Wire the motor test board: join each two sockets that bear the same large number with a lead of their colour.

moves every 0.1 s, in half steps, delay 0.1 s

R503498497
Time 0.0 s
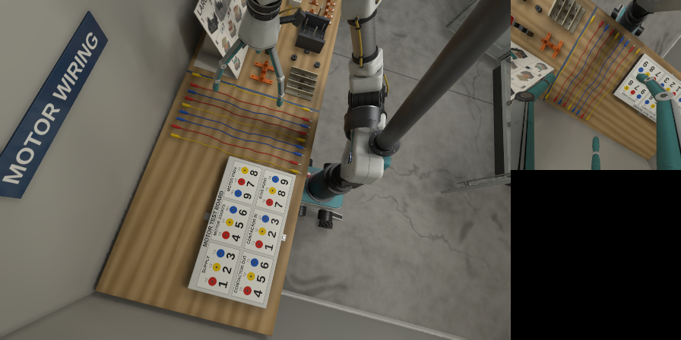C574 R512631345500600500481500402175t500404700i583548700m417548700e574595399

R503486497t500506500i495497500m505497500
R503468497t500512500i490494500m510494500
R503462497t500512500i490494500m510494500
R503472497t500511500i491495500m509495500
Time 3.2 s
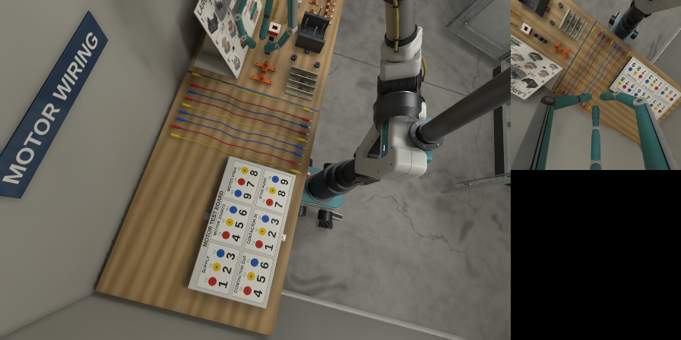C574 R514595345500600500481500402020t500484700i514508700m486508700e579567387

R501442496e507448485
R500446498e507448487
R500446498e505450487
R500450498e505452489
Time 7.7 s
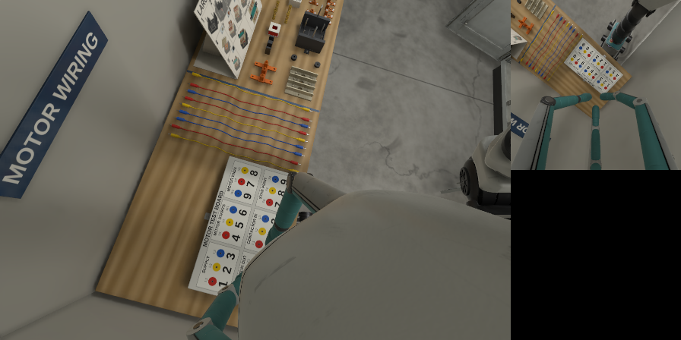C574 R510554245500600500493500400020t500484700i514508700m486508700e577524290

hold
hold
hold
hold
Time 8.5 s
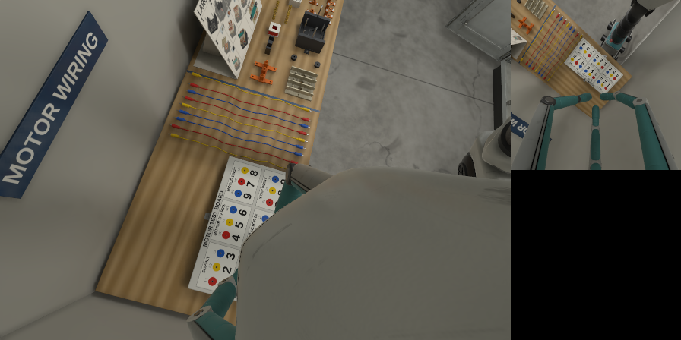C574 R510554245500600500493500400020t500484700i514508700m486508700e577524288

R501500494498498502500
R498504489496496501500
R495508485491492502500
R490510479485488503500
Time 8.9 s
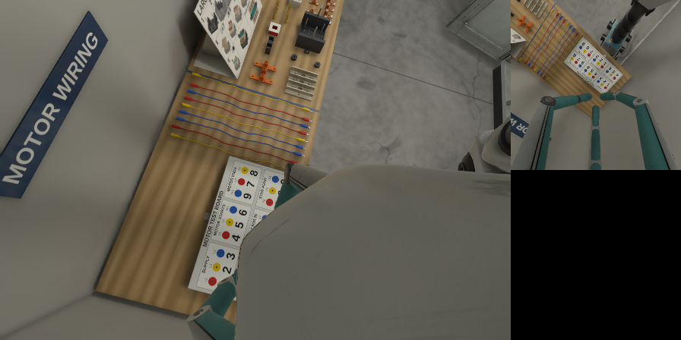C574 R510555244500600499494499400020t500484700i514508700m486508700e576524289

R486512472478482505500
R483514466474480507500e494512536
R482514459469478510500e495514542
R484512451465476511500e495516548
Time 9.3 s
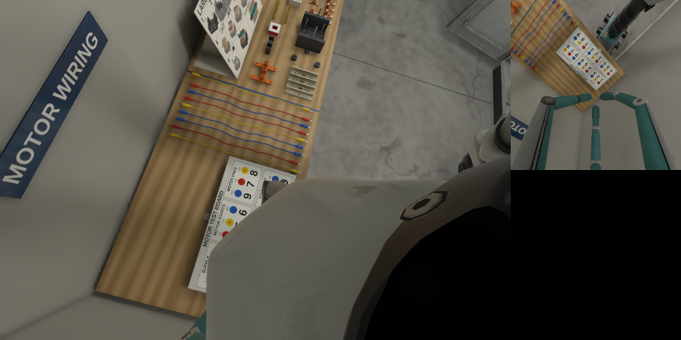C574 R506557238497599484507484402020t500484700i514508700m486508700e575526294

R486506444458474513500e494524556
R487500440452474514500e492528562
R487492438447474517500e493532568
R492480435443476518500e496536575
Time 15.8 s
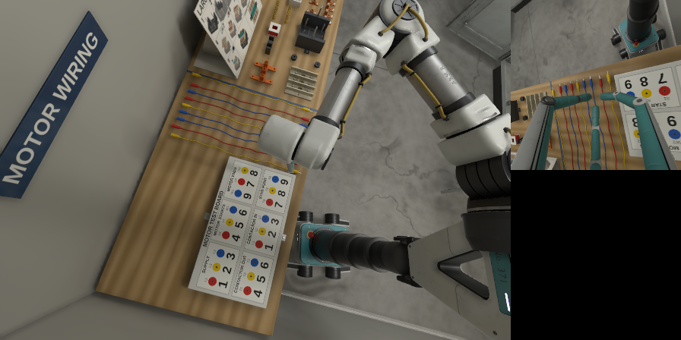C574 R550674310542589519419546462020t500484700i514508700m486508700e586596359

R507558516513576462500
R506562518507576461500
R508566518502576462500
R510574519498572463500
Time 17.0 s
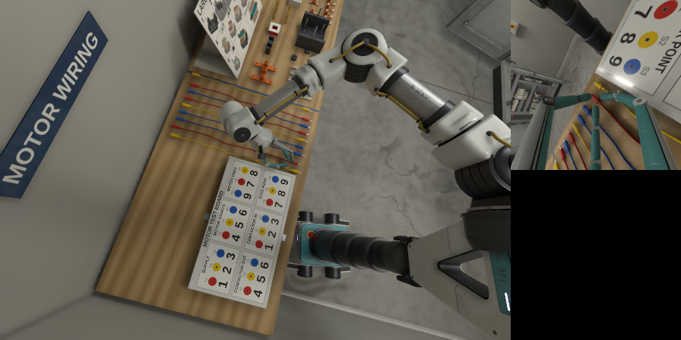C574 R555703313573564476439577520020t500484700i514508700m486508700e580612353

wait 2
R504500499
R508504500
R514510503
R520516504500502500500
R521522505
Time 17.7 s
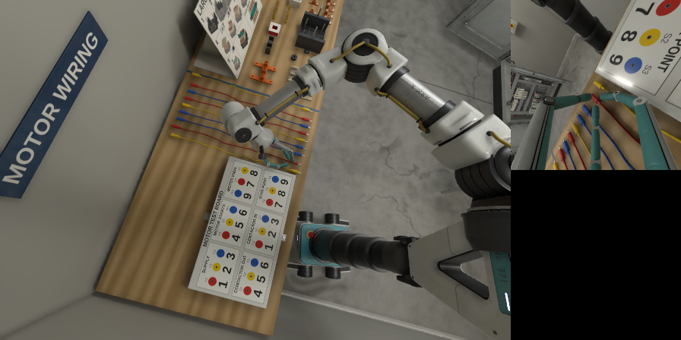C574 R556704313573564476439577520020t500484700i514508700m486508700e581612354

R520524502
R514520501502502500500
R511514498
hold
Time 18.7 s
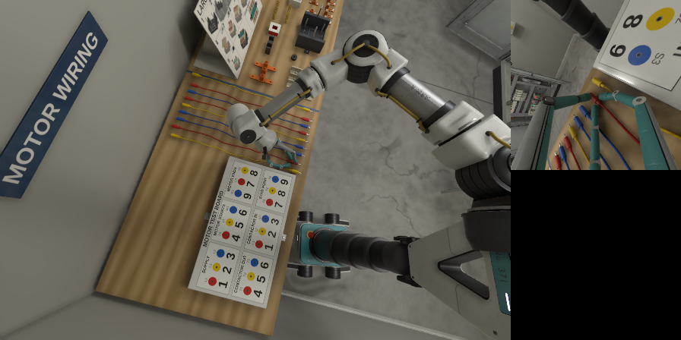C574 R559709314572564475439577522018t500484700i513506699m486506699e583614355

R502500498
Ri484495493m515496493
Ri486500495m514500495
Rm513501495
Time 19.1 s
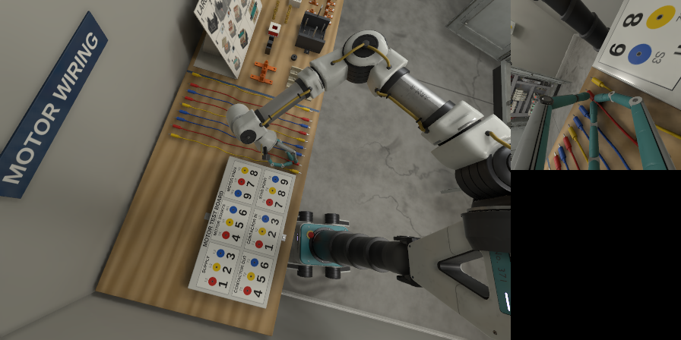C574 R559709314572564475439577522010t500480700i507499696m493499696e583614355

hold
hold
hold
hold
R499482496
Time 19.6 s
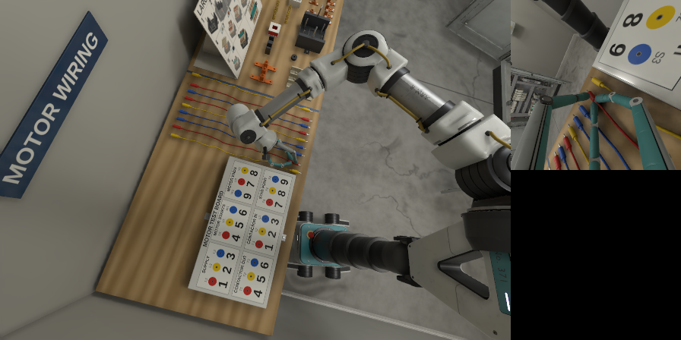C574 R559709314572564475439577522010t500480700i507501696m492501696e583614355

R498464491
R489436477500500502500
R480416461501498506500
R462402430505496515500
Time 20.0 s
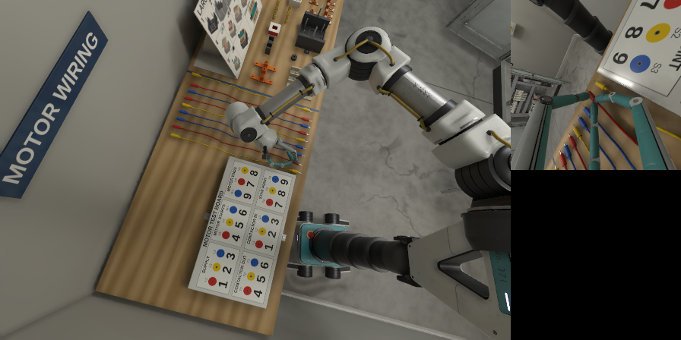C574 R557701311572565475438576522010t500480700i507501696m492501696e583611356

R449402405508492526500e474446488
R442412385512488539500e471446483
R439426378515486551500e471450481
R441440376515484561500e475456482
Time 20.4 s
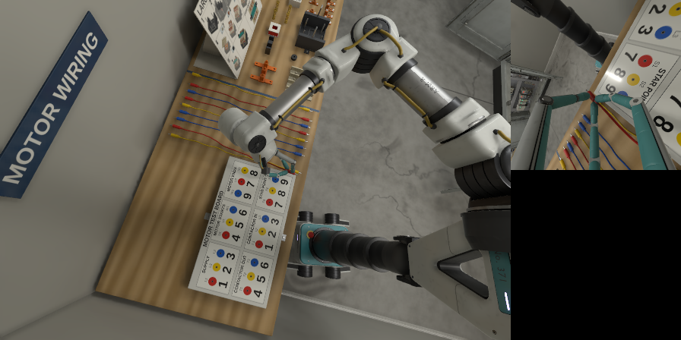C574 R545686292554583486420556522010t500480700i507501696m492501696e579602353

R441450376514484567500
R443460377513482569500
R441466376512482568500
R441472376509482570500
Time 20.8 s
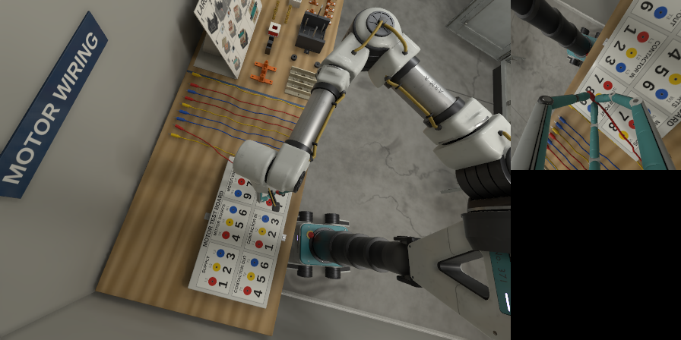C574 R534681275523597497404523516010t500480700i507501696m492501696e572596348

R441476378507482569500
R443482379505482571500
R443484379503482570500e453506444
R443488379501480570500
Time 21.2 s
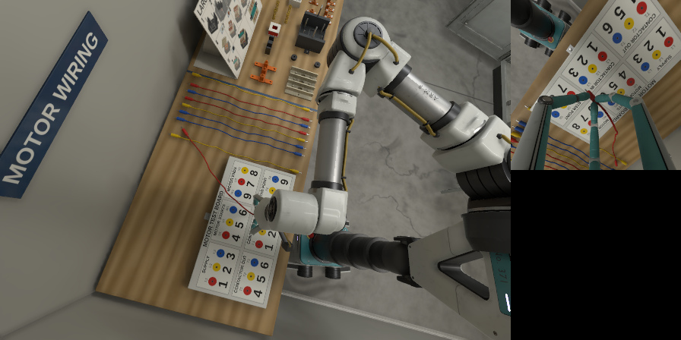C574 R520678255482598502402482506010t500480700i507501696m492501696e563596338

R441486378499480569500
R439490378497482567500
R436490375496484565500e451546415
R429492369497486552500e451542405
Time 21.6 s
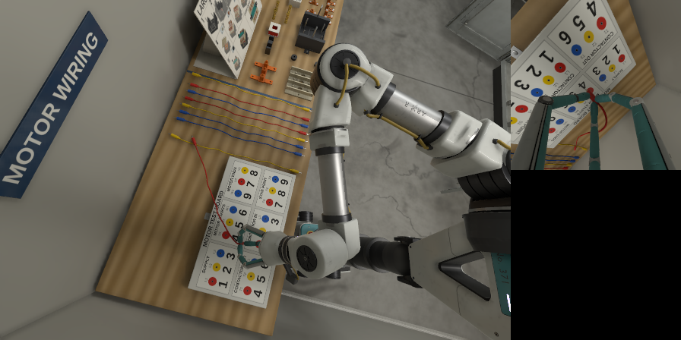C574 R506675234446584498416446496010t500480700i506501696m492501696e554601324

R425494367497488540500e454532395
R427508375496492526500e461530397
R439530394e471530408
R462554432
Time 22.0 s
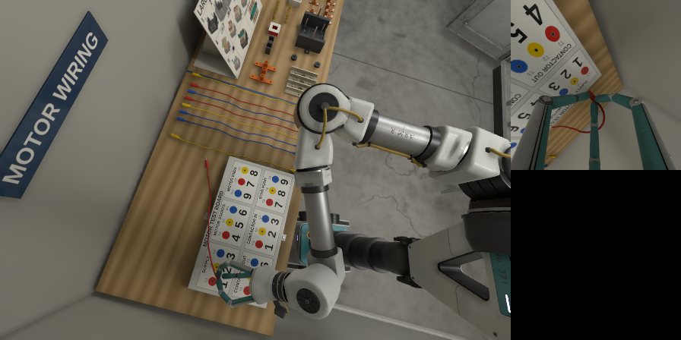C574 R493676212431573494428431493010t500480700i506501696m492501696e546607306

R482566469500500502500
R497560493
R502544502
R502524500
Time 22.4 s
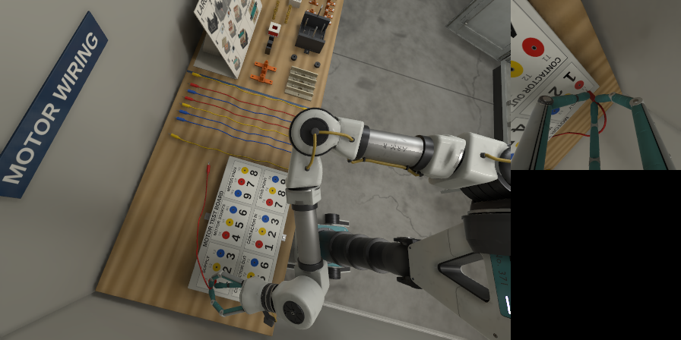C574 R490686208431572494428431493010t500480700i506501696m492501696e545614301

hold
hold
hold
R503504497503500497500
R503510497506500493500e496490491
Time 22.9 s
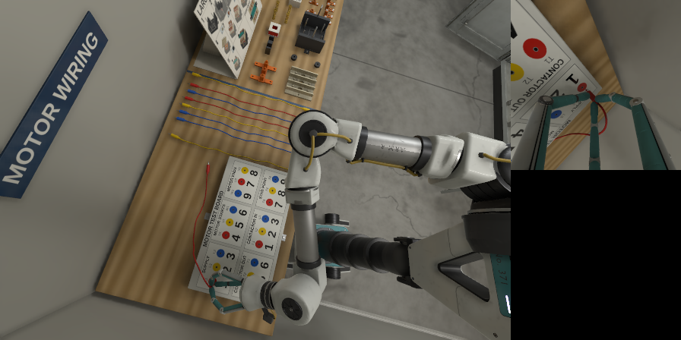C574 R490688208431572494428431493010t500480700i506501696m492501696e546615301

R501512496506500493500
R501512496
R502512498
R504512499
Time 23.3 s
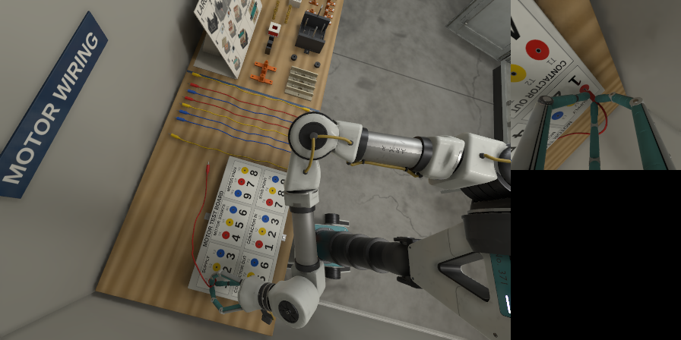C574 R490691208434575496426433491010t500480700i506501696m492501696e545614299

hold
R502504498
hold
hold
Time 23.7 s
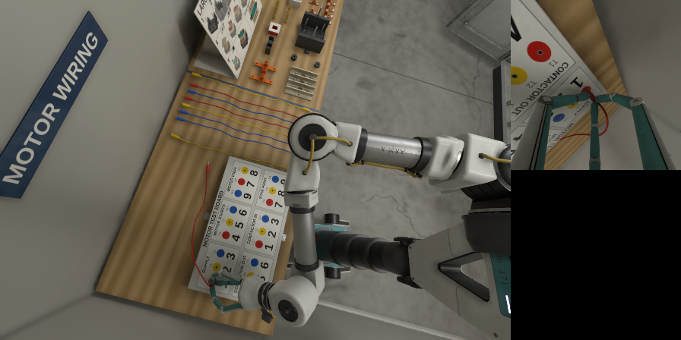C574 R490692208433574496426433491010t500480700i506502696m492502696e545615299

R504510499499502494500
R506520499498504489500
R508532500497504487500
R512542503497504487500
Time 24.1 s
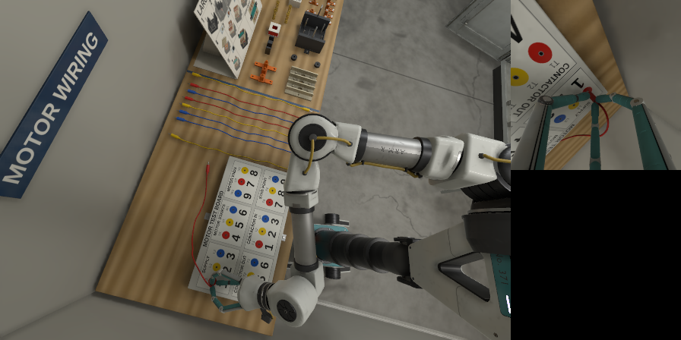C574 R491693208436576496424436493011t500480700i507503697m492503696e545616299

R514546503e505520505
R514546503i487492494m514492494e504518501
R512540501i487490495m514490495
R506534501
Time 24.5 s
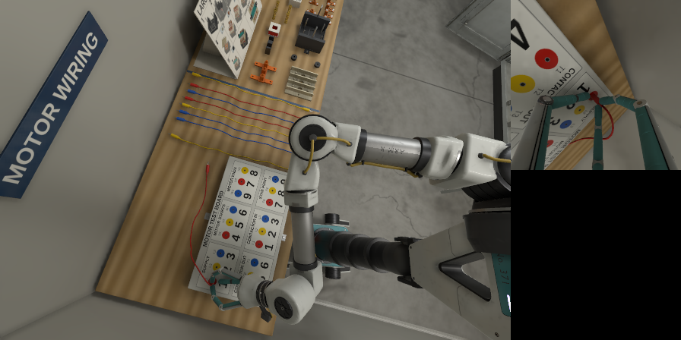C574 R493696209437578495422437495020t500480700i507512697m492513697e546617300

R496514499i489488496m512489496
R488496497i489488496
R484488497
R487486495
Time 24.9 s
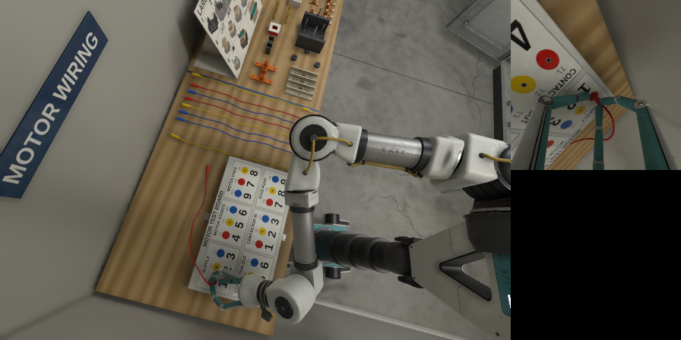C574 R492696209438579496422438495016t500480700i506509697m492509697e546616299

Ri489496497m512496497
R499494496500500498500
Ri490498497m512498497
Ri490496497m512497496
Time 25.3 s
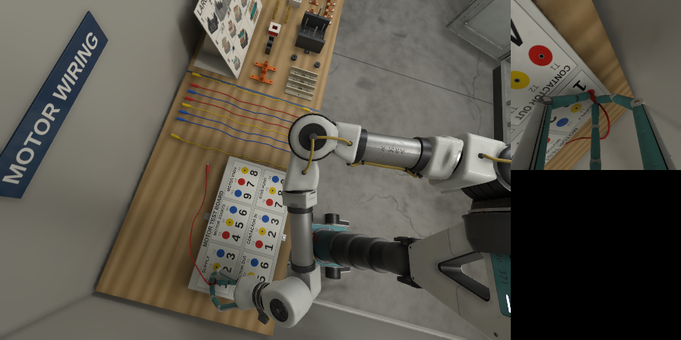C574 R491694208440580496420440495011t500480700i506504697m492504697e545615299

Rm512496496
R500498498t500504500i509506503m494505503
Ri511507503m493507503
Ri512508504m492508504
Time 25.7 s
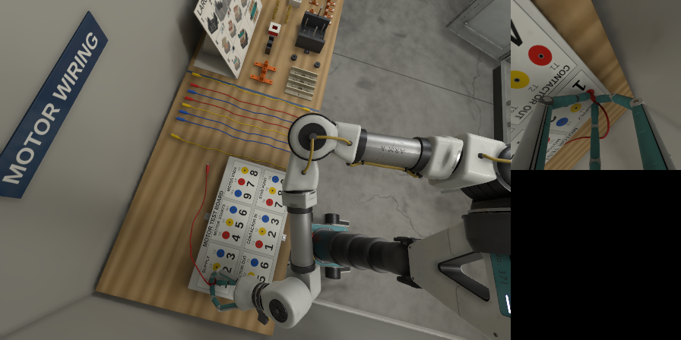C574 R490694208440580496420440495017t500483700i512507699m488507699e545615299

R502498498i504502501m496503501
R507492497i499499500m500499500
R515484499m502498499
R523470499i498499499e498480508
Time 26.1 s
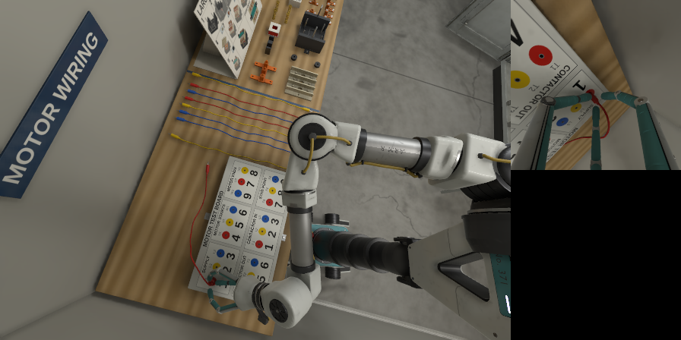C574 R492693208440580496420440495021t500484700i515508700m485508700e545615300

R537446500e497466512
R546418504500500498500
R540398523502494490500
R525390546504484480500
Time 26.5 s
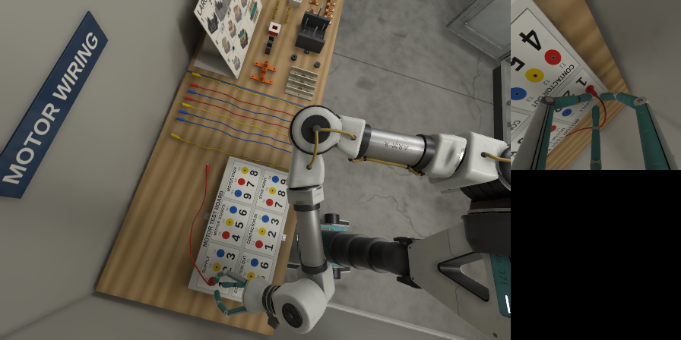C574 R498682209441581495420441494020t500484700i514508699m485508700e545608303

R498416582507472467500e529414599
R479450606510462453500
R466480617516456444500
R461492612519452441500
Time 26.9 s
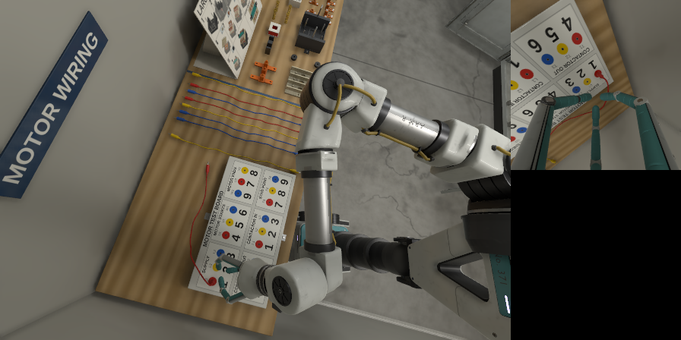C574 R497672226463592491411462474020t500484700i514508699m485508700e551594319

R461502602523450442500
R462508596527450443500
R465512595533450446500
R467514593538448447500
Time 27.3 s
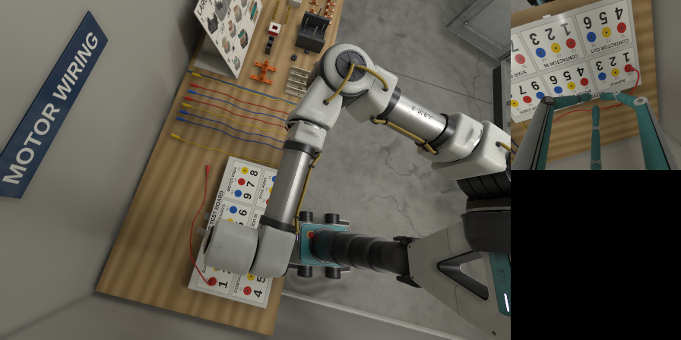C574 R492674245498600499416498446020t500484700i514508699m485508700e550590317

R467518593542448450500
R469520594545448455500e462516387
R469524592550450460500
R471530592553450465500
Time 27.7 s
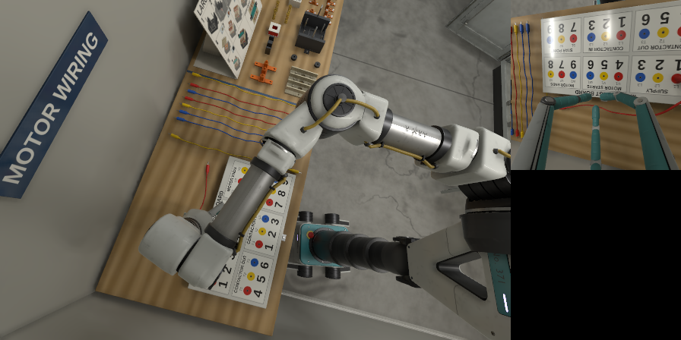C574 R488678265524592531444539427020t500484700i514508699m485508700e544593299

R473534592556450467500
R474544597556450471500e489560403
R474560601552454477500
R473576603546460486500
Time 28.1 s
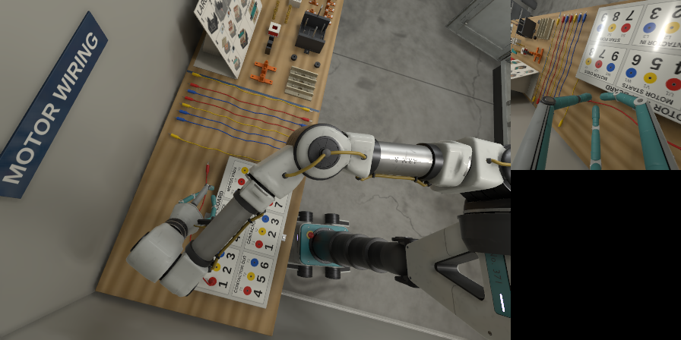C574 R483683282527575560471566431020t500484700i514508699m485508700e541601283

R479592585532472493500
R486596562519484496500
R493580533508492500500
R499558512
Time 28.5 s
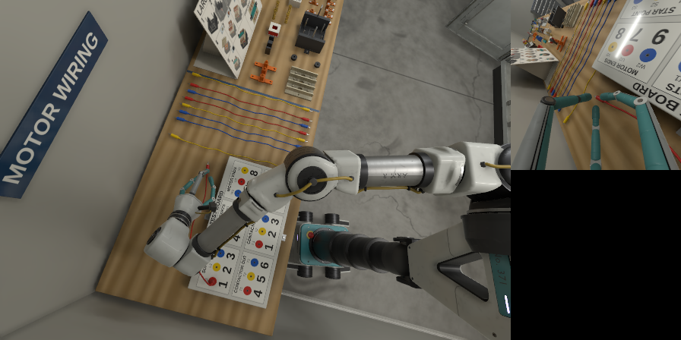C574 R480699295522565573482576438020t500484700i514508699m485508700e543616277

R502530502
R502514498
hold
hold
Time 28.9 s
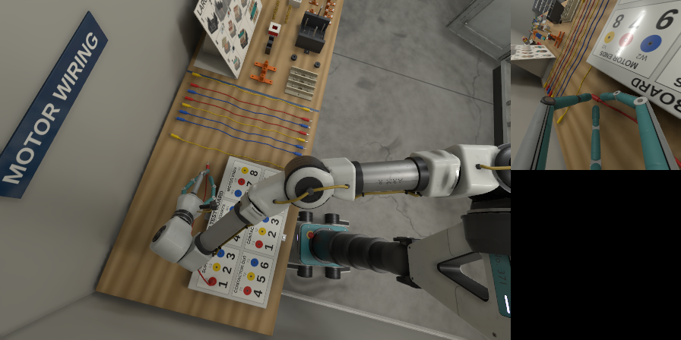C574 R480703296521564574483577438020t500484700i514508699m485508700e543620275

hold
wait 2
R506496499
hold
hold
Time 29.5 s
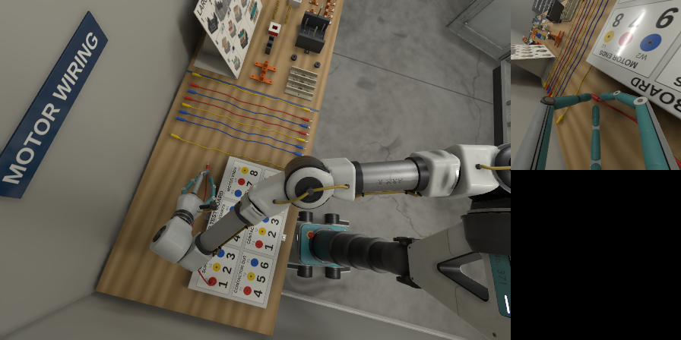C574 R480703296521564574482577438020t500484700i514508699m485508700e543620276

R504496499
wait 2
R504500501
R503504505500502500500
R500512510500504500500
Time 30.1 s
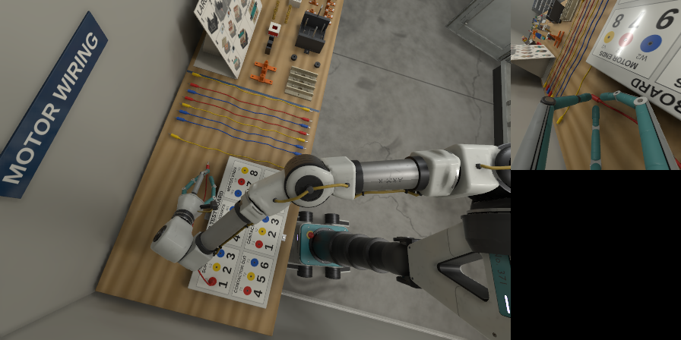C574 R480703296521564574482577438020t500484700i514508699m485508700e543620276

R499516514500506500500
R500522516502506500500
R503522515
R504520511
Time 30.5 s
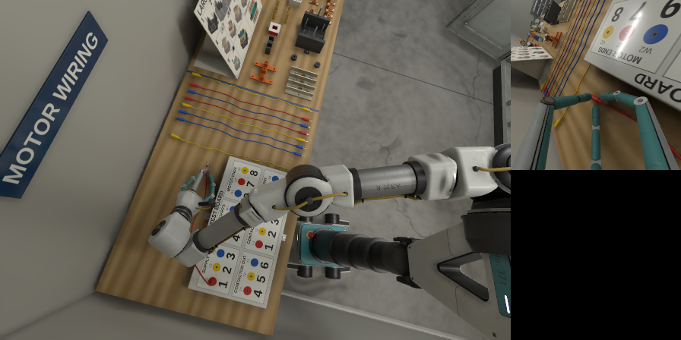C574 R479707299524564573480577439020t500484700i514508699m485508700e546627269

R505512507e520540445
R505504503500500500500e516530454
Ri500502501e510518475
Rm499503501
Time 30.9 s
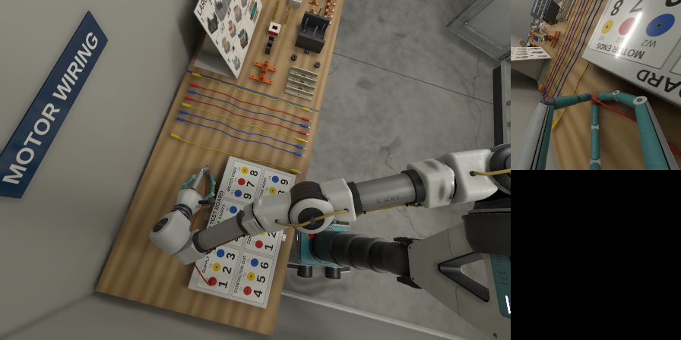C574 R479709300524564573480577439018t500484700i514506699m487506699e548632262

Ri500503501m499504501
Ri500504501
Rm498505501
R507502497i500505501e498490510
R508502500e493486515
